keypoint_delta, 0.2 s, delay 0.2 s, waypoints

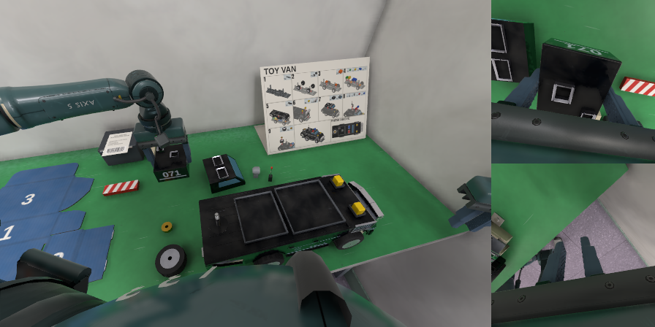R 476 397 206, 1 100 1, 96 -1 -27, 23. L -208 393 396, 0 100 0, -97 0 -22, 83. Base. Head 16 46. Camera 511, 0 72 70, 100 0 0

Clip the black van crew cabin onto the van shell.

R500499500500501500500501501 L577449443510501503492501498 B500500500 E499500
